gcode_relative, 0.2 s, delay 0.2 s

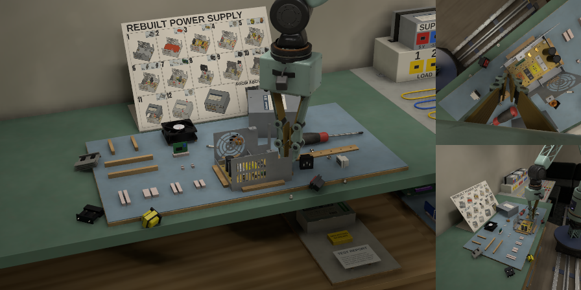R 704 460 64, 0 0 -100, 94 33 0, 7. Base. Camera -236 1515 816, 66 -59 -46, -68 -74 -3

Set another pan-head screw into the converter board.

G91 G1 X-3.5 Y7.4 Z-4.7 A0.0 B0.0 C0.0 S5.4
